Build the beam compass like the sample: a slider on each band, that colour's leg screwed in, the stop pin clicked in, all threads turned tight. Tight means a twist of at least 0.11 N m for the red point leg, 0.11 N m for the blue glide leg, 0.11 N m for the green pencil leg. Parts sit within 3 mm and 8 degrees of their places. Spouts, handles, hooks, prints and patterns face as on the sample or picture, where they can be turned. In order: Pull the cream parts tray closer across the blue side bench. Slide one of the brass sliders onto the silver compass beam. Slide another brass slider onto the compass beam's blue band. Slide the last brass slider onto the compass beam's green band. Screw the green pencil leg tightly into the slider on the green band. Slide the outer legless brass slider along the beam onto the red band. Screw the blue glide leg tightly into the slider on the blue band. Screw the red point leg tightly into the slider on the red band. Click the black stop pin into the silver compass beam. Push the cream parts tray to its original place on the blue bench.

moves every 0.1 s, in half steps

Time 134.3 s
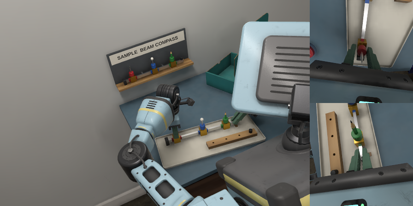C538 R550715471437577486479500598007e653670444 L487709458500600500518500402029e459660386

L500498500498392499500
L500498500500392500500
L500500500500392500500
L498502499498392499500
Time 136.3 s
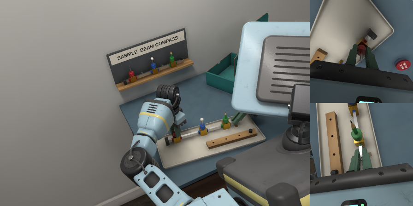C538 R550715471437577486479500598007e653670444 L488709458500600500441499581022e460666386

L500500500500600500500
L499500502502608501500
L499500502502608501497
L500500500502608501500
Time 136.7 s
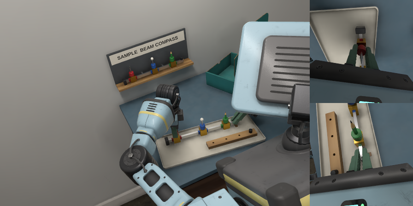C538 R550715471437577487479500598007e653670444 L487709458500600500518500598021e460664386

L500500500503608500500
L500500500503608500500
L500500500502606501500
L500500500502608501500
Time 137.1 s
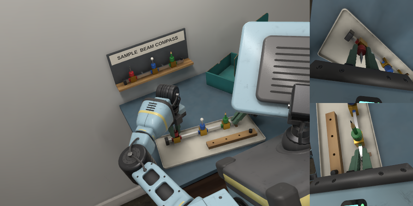C538 R550715471437577487479500598007e653670444 L487709458500600500583500555021e459663386

L500500500500608500500
L500500500501606498500
L500500500503608500500
L500500500503608500500
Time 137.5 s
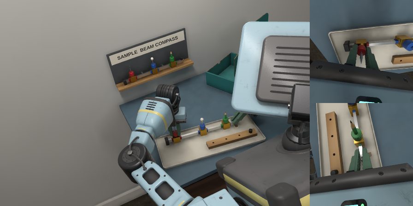C538 R550715471437577487479500598007e653670444 L487709458500600500597500478021e459662386

L500500500503608500500
L502500501503608500500
L502500501500608500500
L502500501500608500500
